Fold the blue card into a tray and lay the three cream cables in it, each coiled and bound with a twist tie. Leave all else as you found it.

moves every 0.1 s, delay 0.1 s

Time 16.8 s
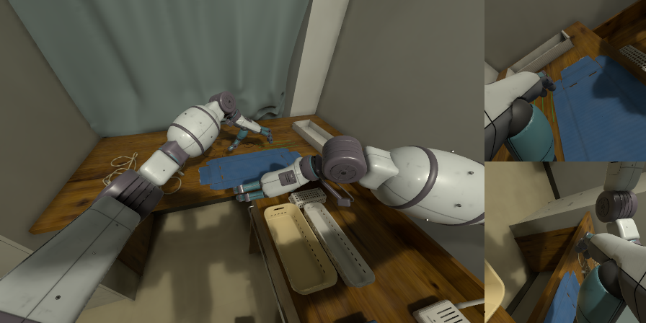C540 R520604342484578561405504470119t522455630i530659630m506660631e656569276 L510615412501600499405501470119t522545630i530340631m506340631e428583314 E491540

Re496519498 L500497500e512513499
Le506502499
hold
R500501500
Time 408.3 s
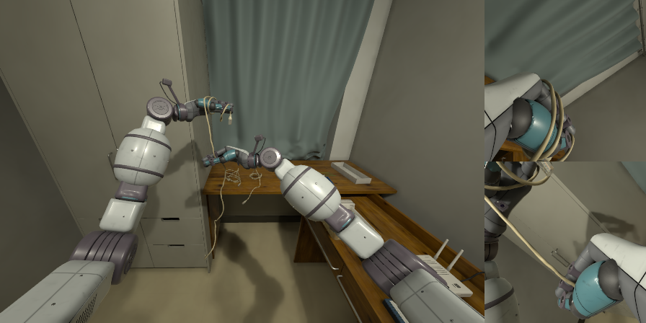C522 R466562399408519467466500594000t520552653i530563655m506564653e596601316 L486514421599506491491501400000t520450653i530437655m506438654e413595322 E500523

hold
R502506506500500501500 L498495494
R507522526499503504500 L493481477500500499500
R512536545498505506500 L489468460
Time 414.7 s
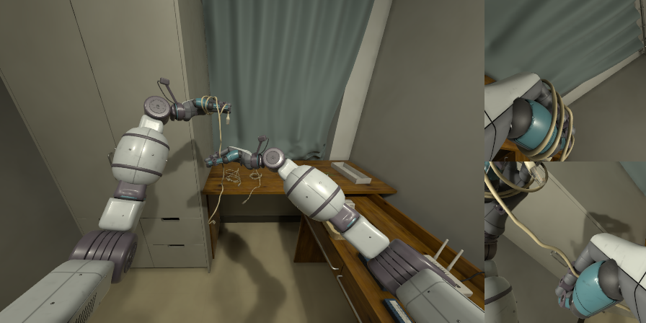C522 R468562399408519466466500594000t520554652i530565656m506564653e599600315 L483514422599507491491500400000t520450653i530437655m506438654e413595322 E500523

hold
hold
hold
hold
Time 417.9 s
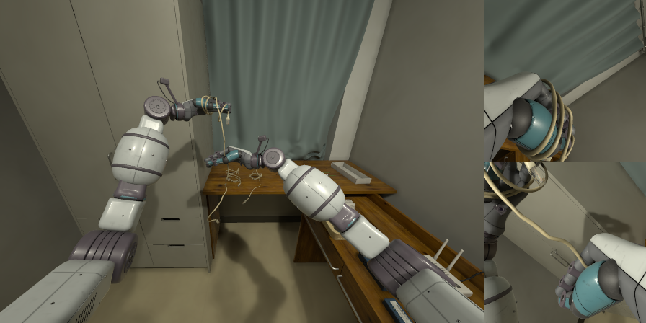C522 R468562399408519466466500594000t520554652i530565656m506564653e599600315 L483514422599507491491500400000t520450653i530437655m506438654e413595322 E500523

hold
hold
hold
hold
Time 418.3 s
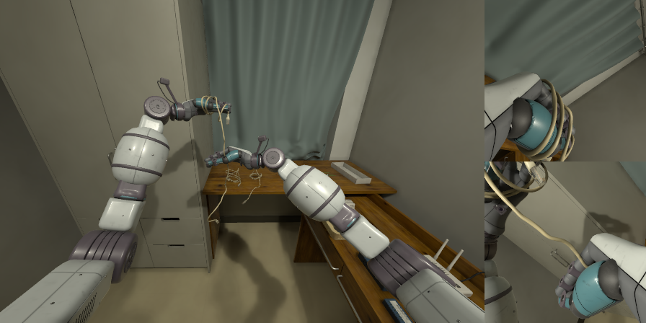C522 R468562399408519466466500594000t520554652i530565656m506564653e599600315 L483514422599507491491500400000t520450653i530437655m506438654e413595322 E500523

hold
R500503504 L500497496
R502518522499502503500e489509500 L499484480500500499500
R503533543498505506500e477519500 L497470462500500498500
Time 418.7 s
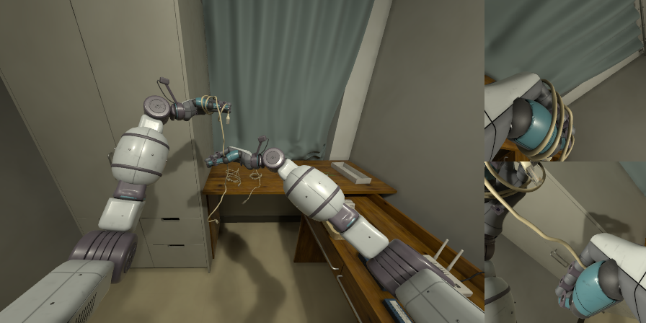C522 R468563400408519467466500594000t520554652i530565656m506564653e598600315 L484513420599507491491500400000t520450653i530437655m506438654e413595322 E500523

R503538556497508507500e468521503 L496467450500500498500
R503532559498510506500e466513506 L495473447
R505519562499513503500e470499510 L494483445500500499500
R506506563500515501500e474486515 L493493443
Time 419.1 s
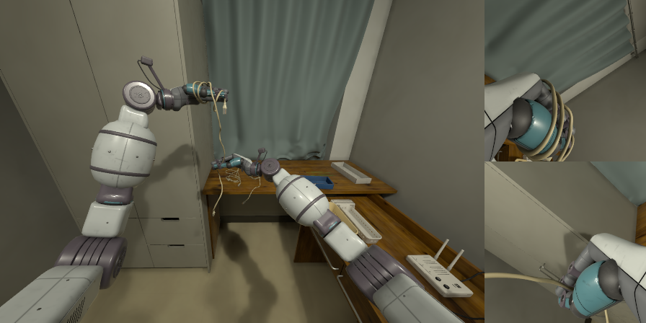C522 R470577424403509477476500597000t520554652i530565656m506564653e587607316 L482500400600504492492500400000t520450653i530437655m506438654e407596320 E500523

R505489559500515497500 L495511446500501501500
R504474554501513493500 L495524452500502502500
R503456547501510489500 L496537460500502503500
R503448539501508484500 L497547467500501505500
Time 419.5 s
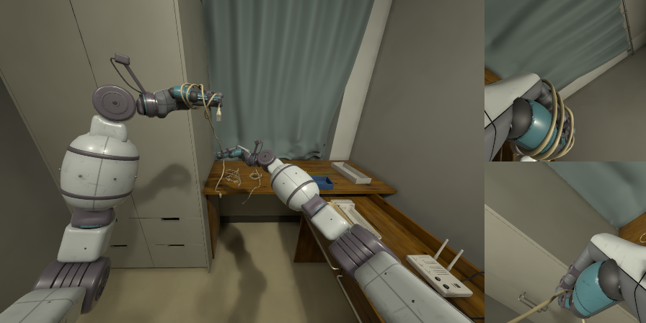C522 R472571448401514494494500600000t520554652i530565656m506564653e577596324 L480506379600506492492501400000t520450653i530437655m506438654e399605312 E500523

R502442528501505478500 L497550476500501507500
R503442518501503474500e489414519 L497549483500501508500
R504443510501502471500e484413513 L497549491500501509500
R505445505500501469500e476415507 L496549496501501510500
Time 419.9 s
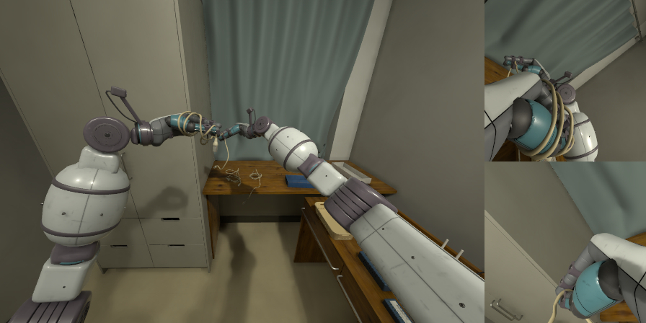C522 R474549459410544499499500600000t520554652i530565656m506564653e572566334 L479527369599515492492500400000t520450653i530437655m506438654e392618299 E500523

R506445497500501469500e473419502 L493548504501501510500
R509447489500501469500 L489548511500500510500
R513445477501500469500 L487545520501500510500
R516448466500499469500 L486545529501500510500
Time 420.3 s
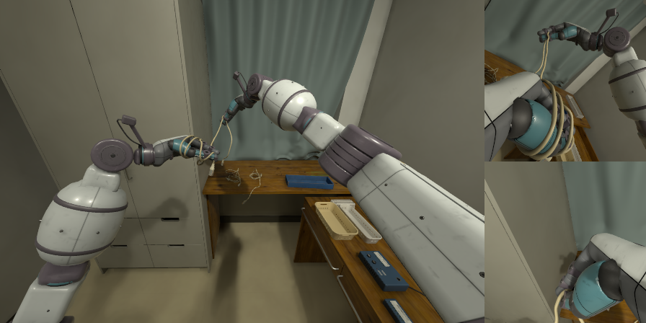C522 R478528456437577500500500600000t520553652i530565655m506564653e562533334 L475548372596528492491500400000t520450653i530437655m506438654e387624289 E500523

R516454456500499472500 L486542539500500509500
R514459448500500477500e520460486 L488535547500499507500e506496508
R510470440500500484500e535472487 L492527554500499505500e513493517
R505480435499499490500e540484488 L498519558500499503500
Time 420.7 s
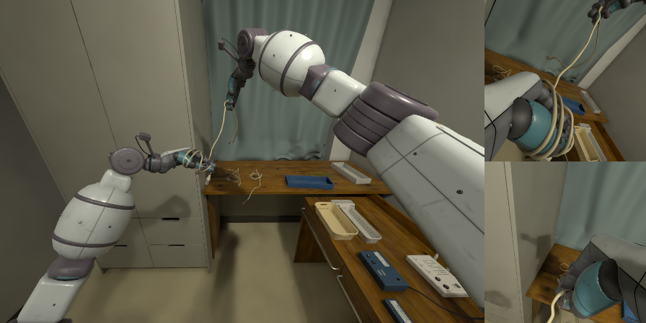C522 R486510437468595501501499600000t520554652i530565655m506564653e565513330 L469565389592538491491500400000t520450653i530437655m506438654e386624289 E500523

R499494432e542495490 L503507560
R493505432498498500500e542503491 L507496561
R485517435498495506500e541519495 L513483558501499499500
R480528440497491513500e540534499 L519475552500498497500
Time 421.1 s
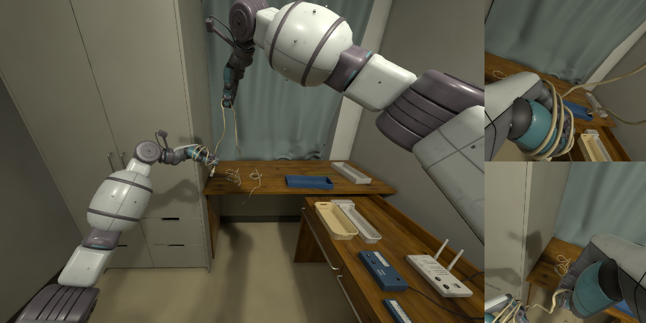C522 R485507413474596502501498600000t520554652i530565655m506564653e582508325 L470568410591540491490500401000t520450653i530437655m506438654e395617301 E500523

R477537452496488519500e538549501 L522467542500498495500
R478542463495486524500e534561502 L523463532500498493500
R479544473493484526500e528571502 L521459522500499492500
R481546482492484527500e523577500 L518459515499499492500
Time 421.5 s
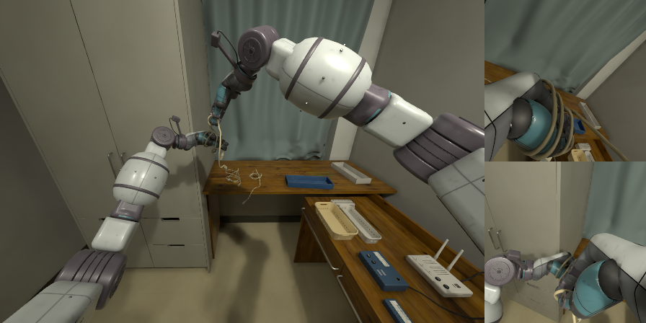C522 R474522392449586493485499599000t520554652i530565655m506564653e598526325 L479554429594532491490500400000t520450653i530437655m506438654e407605315 E500523

R483548492492486528500e517581497 L514457506499499491500
R486550500491489529500e511584494 L511455498499499491500
R490554507490493530500e505587490 L507453490499499491500
R493557513489495531500e499589486 L504450484499500491500
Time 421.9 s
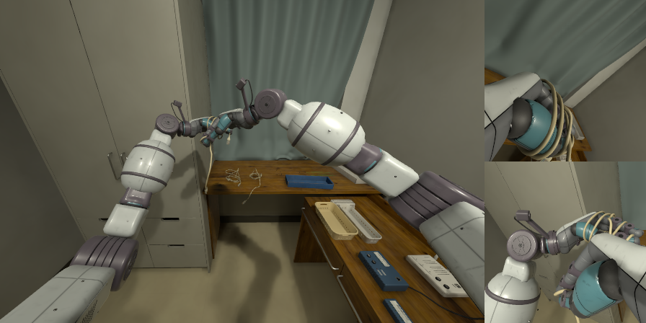C522 R468540390424560475469500595000t520555651i530568656m506564653e605556324 L485535430598520491491500400000t520451654i530437655m506439654e413598321 E500523

R495560518489497531500e490590482 L502447479498500490500
R495562519489498528500 L501448477498501491500
R493550509491498517500 L501460485498501495500
R489537497 L504473493
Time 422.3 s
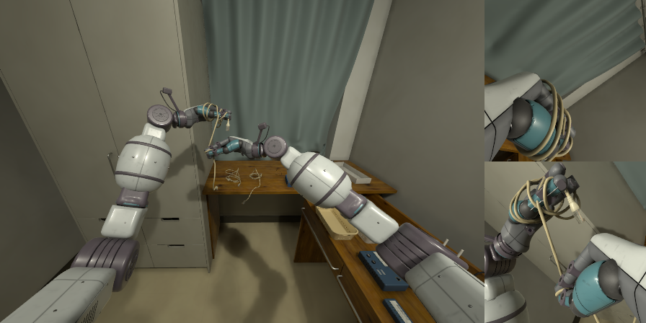C522 R470555401407521470468496595000t522557651i533570657m506565653e602589318 L484519422599507492492502400000t515451653i530442653m506441653e414599321 E500523

L505477497
hold
hold
L506481499
